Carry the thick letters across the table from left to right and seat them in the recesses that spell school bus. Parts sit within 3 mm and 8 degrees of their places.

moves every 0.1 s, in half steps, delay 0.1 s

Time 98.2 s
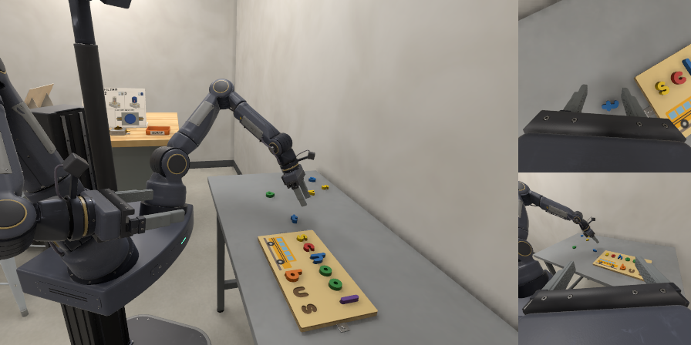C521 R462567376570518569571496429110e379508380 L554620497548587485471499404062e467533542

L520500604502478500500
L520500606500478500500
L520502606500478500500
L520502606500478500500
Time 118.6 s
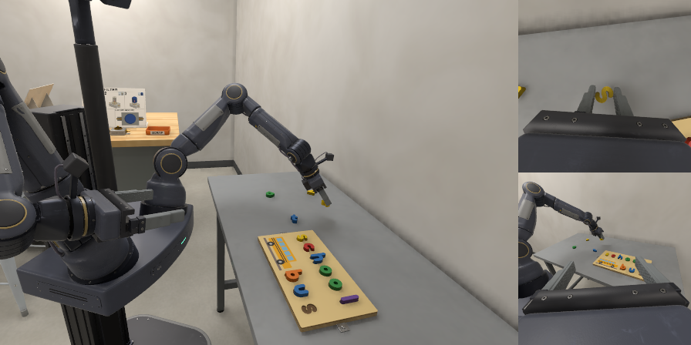C521 R462567376570518569571496429110e379509380 L573622492556583498496501400032e482535530

L479498423498538500500
L480500424500538500500
L478500427500538500500
L478500425500538500500
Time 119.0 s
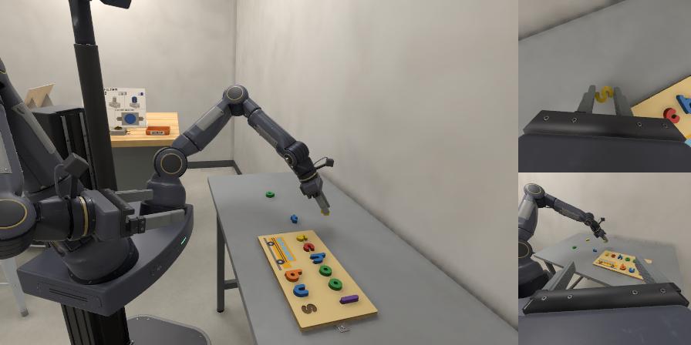C521 R462567375570518569571496429110e379509380 L569622477554583484471500404032e483537530

L478498427500536500500
L476498425498536500500
L476500425498538500500
L476502425500538500500
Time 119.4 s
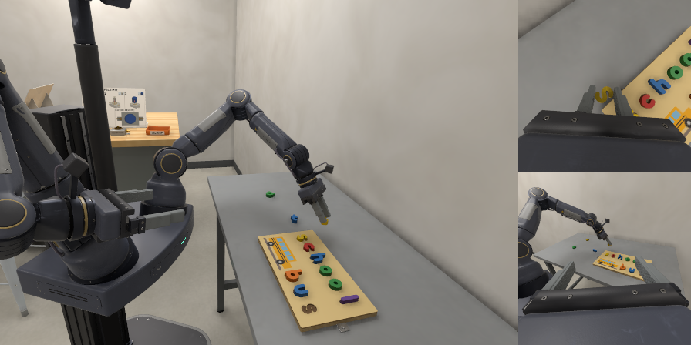C521 R462567375570518569571496429110e379509380 L565622461547583470446500416032e486541530

L478500425500538500500
L476500427500538500500
L474502426500538500500
L474502428500538500500
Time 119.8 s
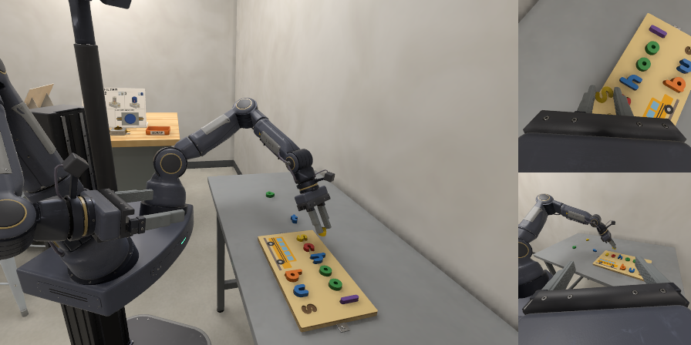C521 R462567375570518569571496429110e379509380 L560622444536583458424500435032e492548528

L476502425498538500500
L476502427498538500500
L474502428500538500500
L474502430500538500500
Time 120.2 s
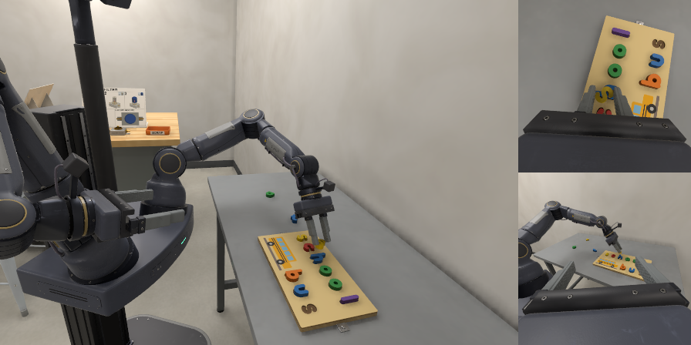C521 R462567375570518569571496429110e379509380 L554623426521583448407500463032e501559522

L474502428500538500500
L474504430500536500500
L472504428500538500500
L474504430498538498500
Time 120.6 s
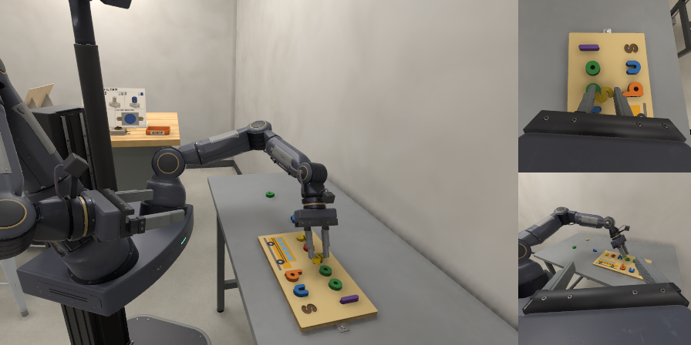C521 R462567375570518569571496429110e379509381 L549624411505583445400500490032e508567511

L475504431498538498500
L475502433500536500500
L476502437500534500500
L480502449500528500500
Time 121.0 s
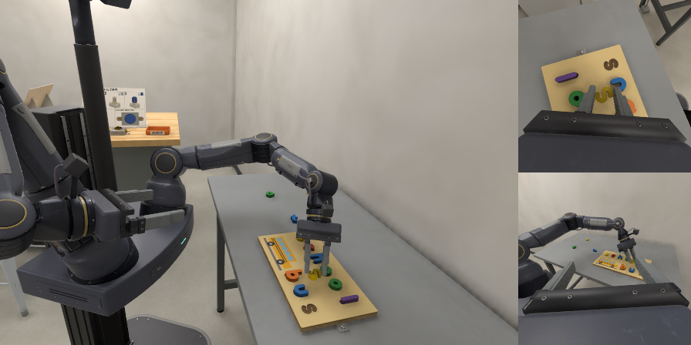C521 R462567375570518569571496429110e379509381 L544625396490583445402500518032e512574497

L484502460500520500500
L490500481500510498500
L495500497
hold
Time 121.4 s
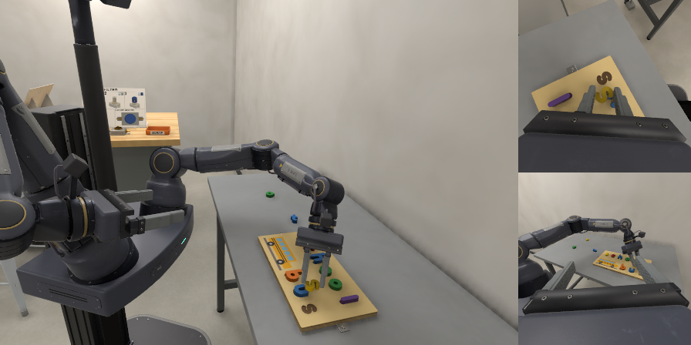C521 R462567375570517569571496429110e379509381 L542626390485583446404500528032e512576490

L500498502500500500500
hold
L498498500
L498498498
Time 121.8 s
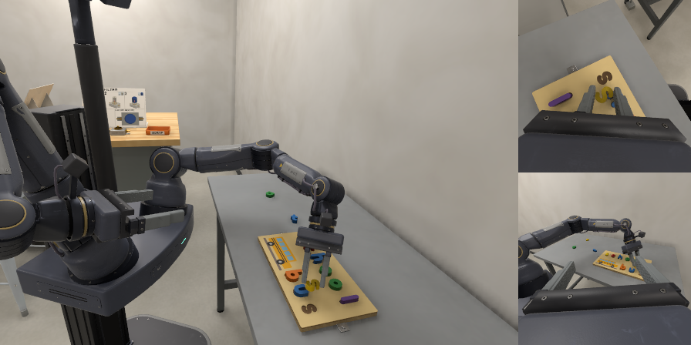C521 R462567375570517569571496429110e379509381 L542626390485583446404500528032e512576490

L493500487
L491504473
L487510464
L489514463500500500500
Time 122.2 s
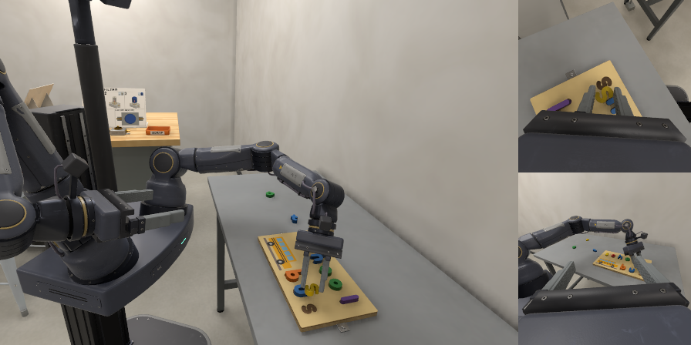C521 R462567375570517569571496429110e379509381 L541627385485583446404500528032e512577485

L490518471
L493518485
L495516495
L498514498
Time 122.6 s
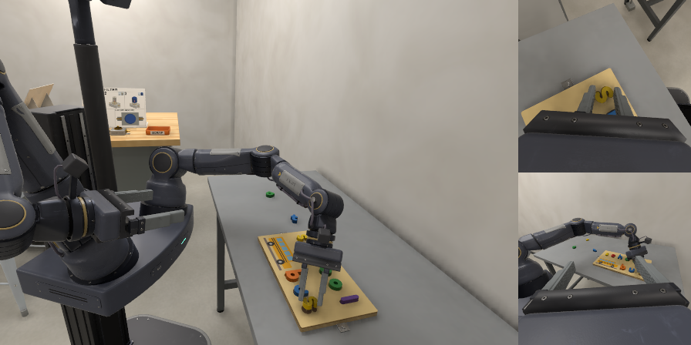C521 R462567375570517569571496429110e379509381 L539631381484583446404500528032e512579482

L498510498
L498506498
L498506500
L498508502
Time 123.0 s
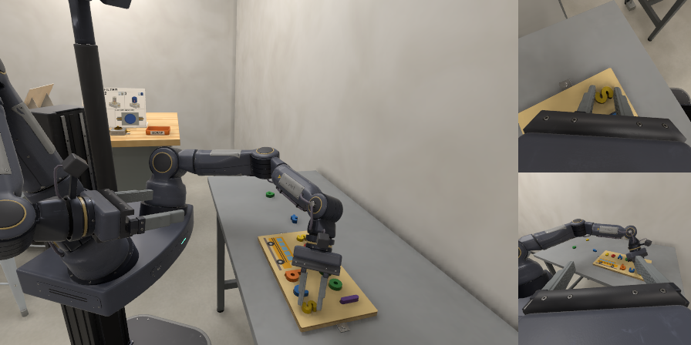C521 R462567375570517569571496429110e379509381 L539633380485583446404500528032e512580481

hold
hold
L498502502500502500514
L498502502500502500509
hold
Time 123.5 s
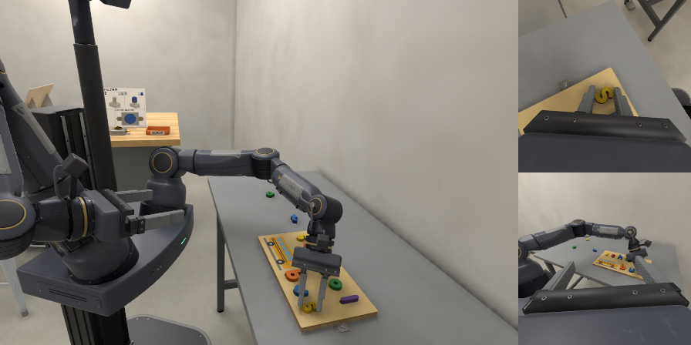C521 R462567375570517569571496429110e379509380 L539634380484583446404500529032e512581481

hold
hold
hold
L498486502
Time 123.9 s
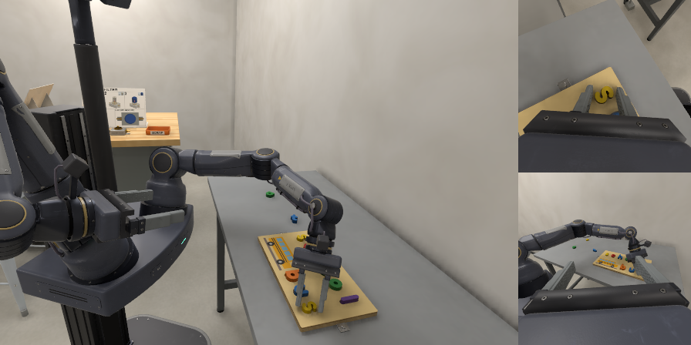C521 R462567375570517569571496429110e379509380 L539634380484583446404500529041e512581481

L498464502
L491442508500500500540
L481428518500500500540
L471422528500500500540
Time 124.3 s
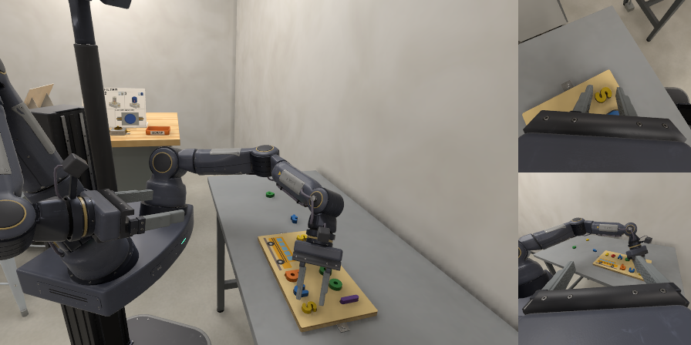C521 R462567375570517569571496429110e379509381 L538626381484583446404500529041e512575483

L462424538500500500540
L457430541500500500540
L457432541500500500534
L462442536
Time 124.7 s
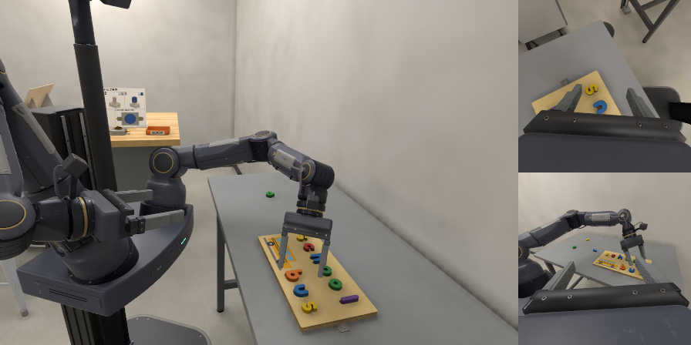C521 R462567375570517569571496429110e379509380 L531612388484583446404501529081e510567492

L471456528
L479472520500500502500
L489488508
hold
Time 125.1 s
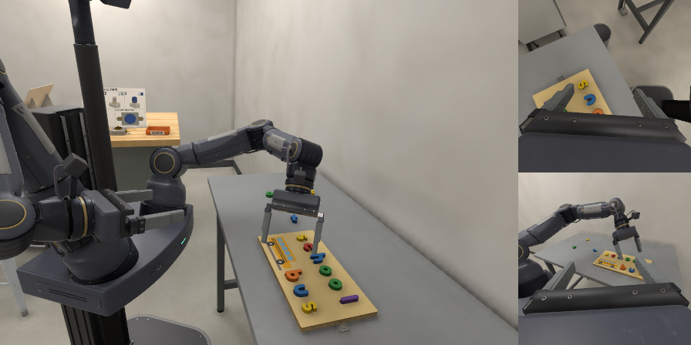C521 R462567375570517569571496429110e379509380 L525602394484583446404500528110e508560499

hold
hold
hold
hold
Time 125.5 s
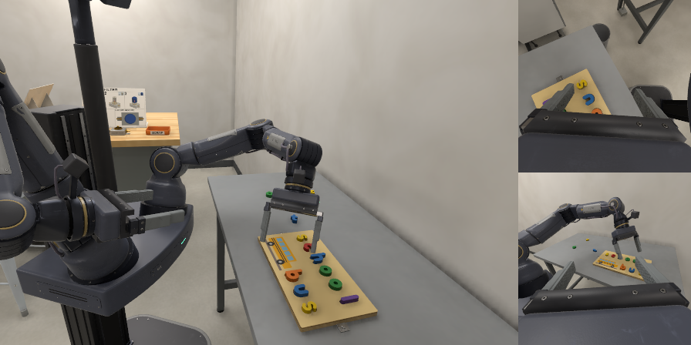C521 R462567375570517569571496429110e379509380 L525602394484583446404500528110e508560499

hold
hold
hold
hold
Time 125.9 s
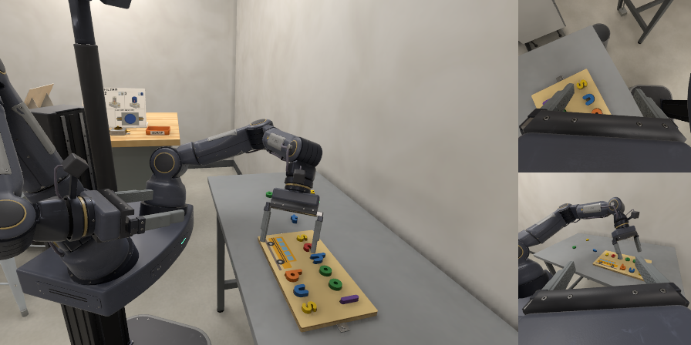C521 R462567375570517569571496429110e379509380 L525602394484583446404500528110e508560499

done
